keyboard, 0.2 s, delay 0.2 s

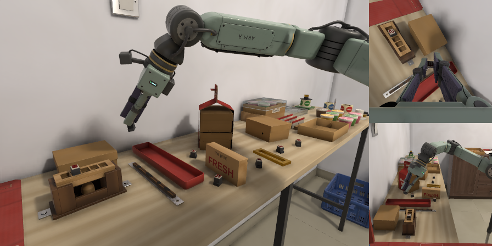R -136 126 505, -55 81 19, -9 -28 96, 14. Camera 291, 0 27 96, 100 0 0

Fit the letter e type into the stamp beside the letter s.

> a27 f10 s36 k4 q11 j1 x14
